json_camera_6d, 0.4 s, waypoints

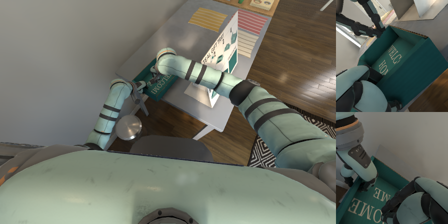R -59 -168 603, 5 45 89, -57 -72 39, 0, tips 12 32 104, 18 40 105, 4 40 105. L -139 -123 678, 7 29 96, -51 83 -21, 3, tips 11 -31 103, 18 -47 103, 3 -48 103. Base. Head 6 63. Camera 1400, -1 -39 -92
{"right": {"position": [-0.059, -0.168, 0.603], "rotation": [-0.817, 0.532, -0.221, -0.574, -0.720, 0.390], "gripper": 0.000, "thumb": [0.012, 0.032, 0.104], "index": [0.018, 0.040, 0.105], "middle": [0.004, 0.040, 0.105]}, "left": {"position": [-0.139, -0.123, 0.678], "rotation": [0.855, 0.477, -0.203, -0.514, 0.831, -0.214], "gripper": 0.003, "thumb": [0.011, -0.031, 0.103], "index": [0.018, -0.047, 0.103], "middle": [0.003, -0.048, 0.103]}, "base": [0.000, 0.000, 0.000], "head": [0.099, 1.100]}

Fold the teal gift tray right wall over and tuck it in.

{"right": {"position": [-0.056, -0.166, 0.604], "rotation": [-0.792, 0.564, -0.234, -0.610, -0.714, 0.344], "gripper": 0.000, "thumb": [0.013, 0.033, 0.103], "index": [0.018, 0.039, 0.105], "middle": [0.004, 0.040, 0.105]}, "left": {"position": [-0.127, -0.142, 0.687], "rotation": [0.856, 0.476, -0.202, -0.513, 0.832, -0.212], "gripper": 0.000, "thumb": [0.017, -0.059, 0.088], "index": [0.016, -0.026, 0.092], "middle": [0.004, -0.037, 0.097]}, "base": [0.000, 0.000, 0.000], "head": [0.099, 1.099]}
